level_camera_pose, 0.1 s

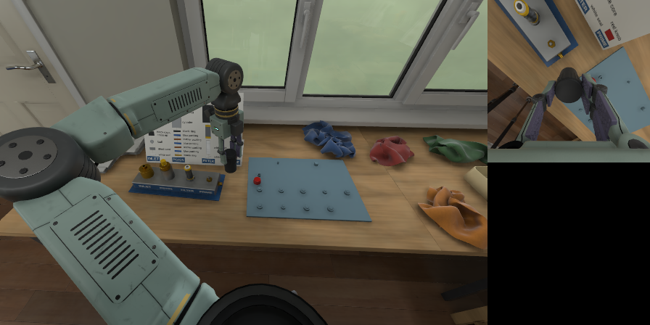R -45 411 466, 0 100 0, 66 0 75, 44. Base. Camera 1320, 0 69 72, 100 0 0
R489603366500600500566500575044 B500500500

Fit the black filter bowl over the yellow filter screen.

R475600368500600500553500585033
